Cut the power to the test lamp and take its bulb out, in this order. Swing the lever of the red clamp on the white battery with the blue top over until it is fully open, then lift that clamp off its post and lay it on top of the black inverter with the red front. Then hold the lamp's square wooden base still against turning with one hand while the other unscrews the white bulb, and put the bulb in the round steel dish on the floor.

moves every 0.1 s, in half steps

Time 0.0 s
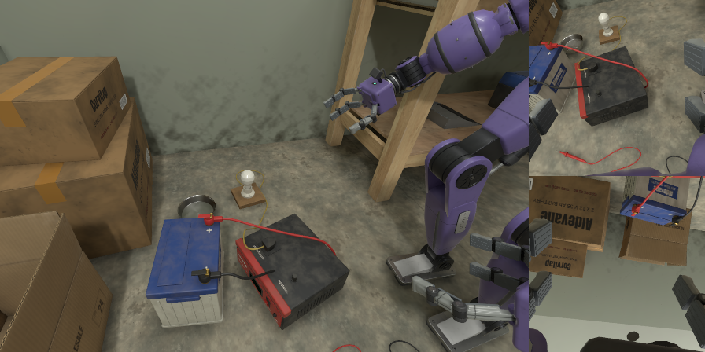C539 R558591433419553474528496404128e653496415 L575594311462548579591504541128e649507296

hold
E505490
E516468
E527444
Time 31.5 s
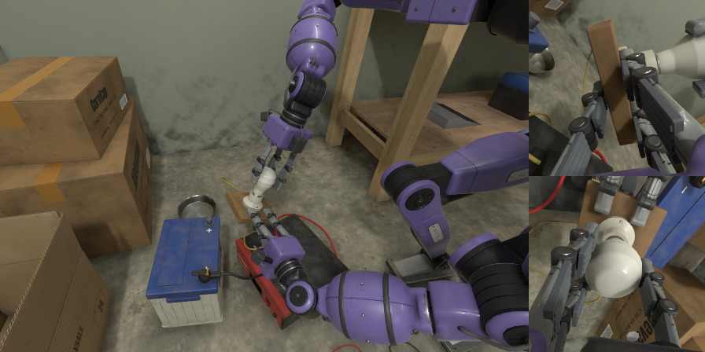C539 R502613389462591482428459443050e542510469 L499638374459500591537409517020e593595296

R502498500541406518500
R502498502541404518500
R502498502541404520500
R502498502539412518500
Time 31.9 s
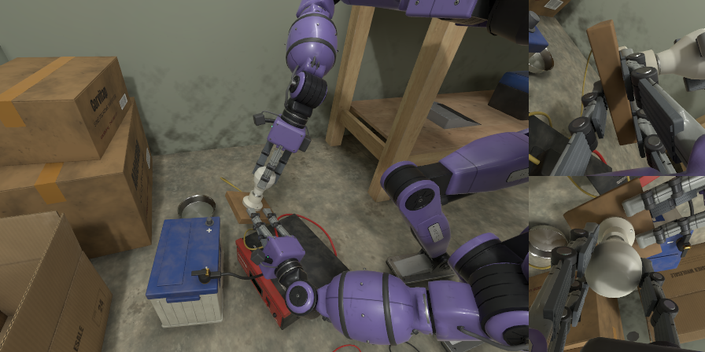C539 R503613389463591482494478403049e540508468 L499638374459500591537408516020e593595296

R500498502526448511490
R498498504510484504500
hold
R500500504502502500500
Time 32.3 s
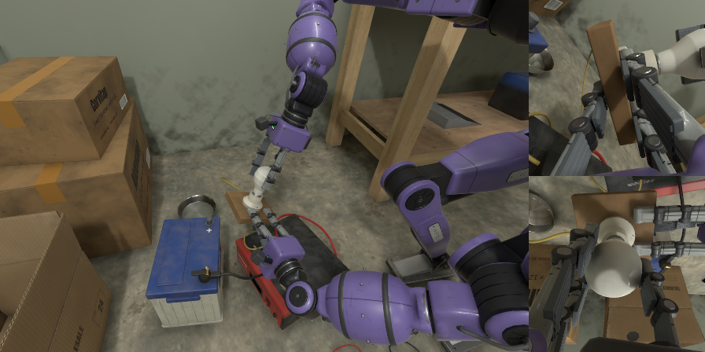C539 R503613389463591482519488402049e540507468 L499638374459499591537408516020e593595296

hold
hold
R498498502
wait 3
R498500502502502500517
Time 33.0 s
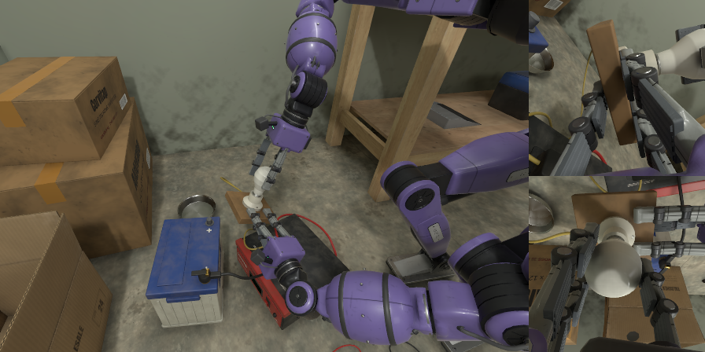C539 R503613389463591482519488402049e540508468 L499638374459500591537408516020e593595296

hold
hold
R500500502
hold
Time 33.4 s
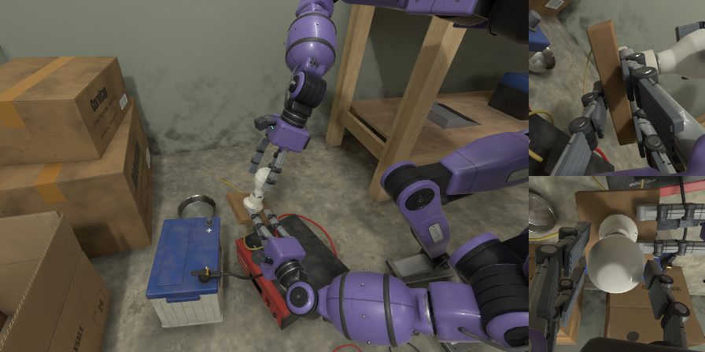C539 R503613389463591483518489402066e540508468 L499639374459500591537409517020e594595296

hold
R502500500492524496500
R500500500474562489500e500500500
R498500500465588484500
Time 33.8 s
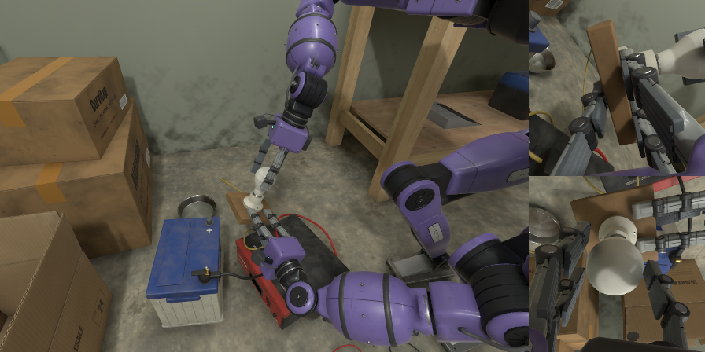C539 R503613389463591483495480402066e540508468 L499638374459500591537409517020e593595296

R496498502461594482500
R500500502461596482500
R500500502461596482500
R500500500461594482500
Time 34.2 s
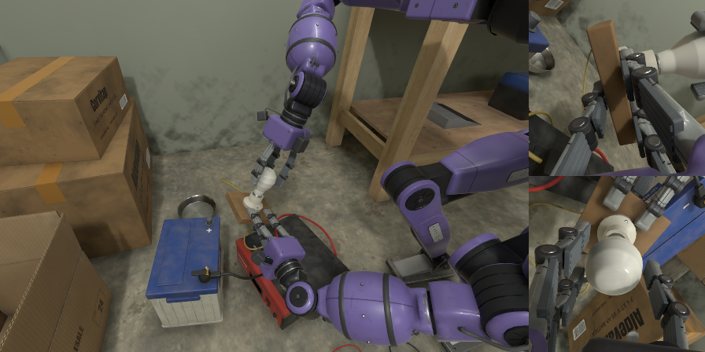C539 R502613390463591483430460441066e541510469 L499638374459500591537409517020e593595296

R498500502461594482500
R498500502461596482500
R500500502463596482500
R500500502463596482500e508510504
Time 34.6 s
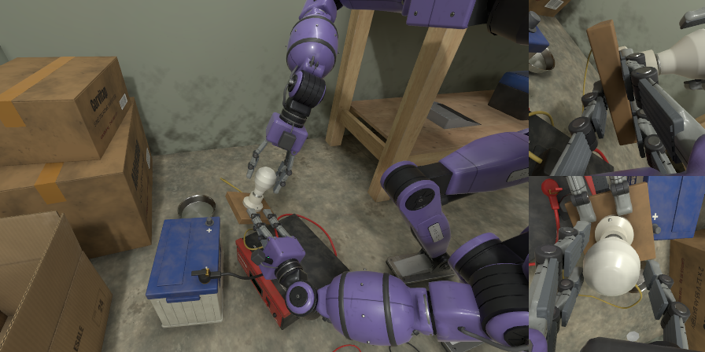C539 R502613390463591483408465516066e544512470 L499638374459500591537409517020e593595296

R500500504461596484500
R502500502461596484500
R504502502461594482500
R502502502461594482500
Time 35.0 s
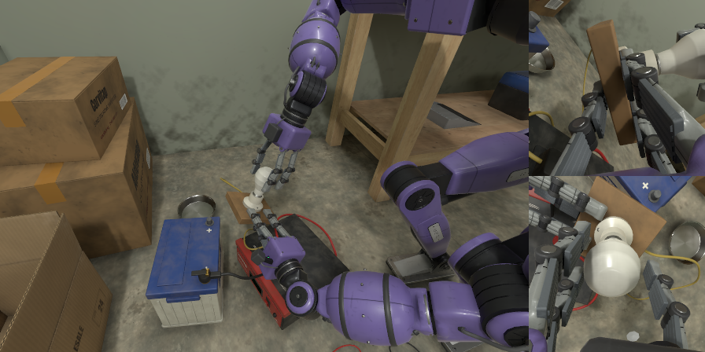C539 R502613390462591483436487576066e548515471 L499638374459500591537409517020e593595296

R502500502461596482500
R502500500461596482500
R502502498461594482500
R502502498463594482500e544558506
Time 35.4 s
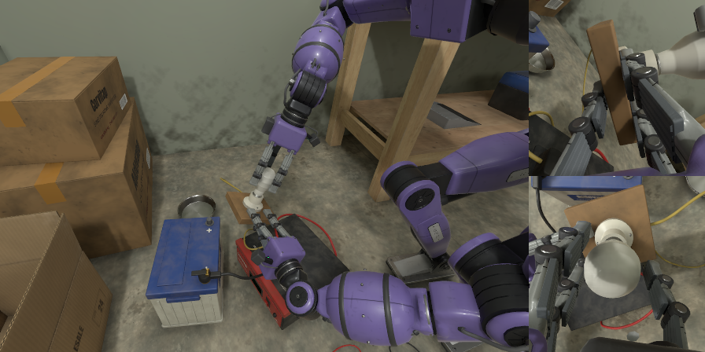C539 R503613391463591483513524596066e556525474 L499638374459500591537409517020e593595296

R502500500463596482500
R502500498461596482500
R502500498461594484500e565582489
R500500498470572489500
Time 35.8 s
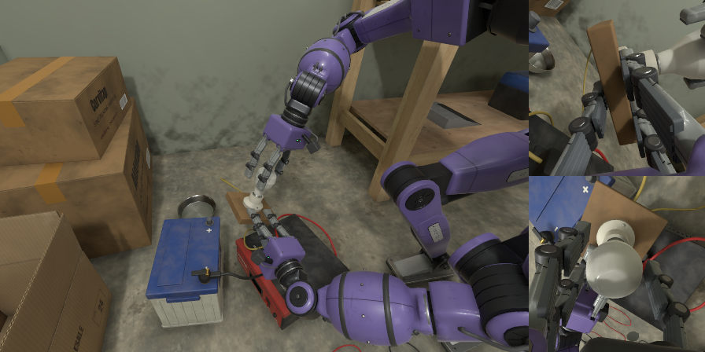C539 R503613390463591483576541551066e568541473 L499638374459500591537409517020e593595296

R500500500488534493500
R500500500
hold
R500500498500498502475
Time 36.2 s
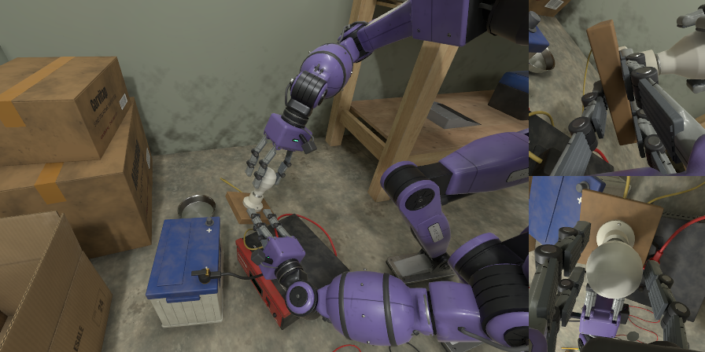C539 R503613391463591484584540537066e571545471 L499638374459500591537409517020e593595296

hold
R500500500500500500500
hold
hold
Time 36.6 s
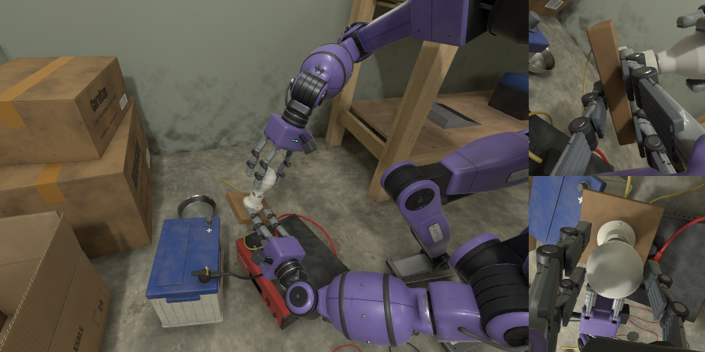C539 R503613390463591483583541537060e571545471 L499638374459500591537409517020e593595296

hold
hold
hold
R500500500508478504500
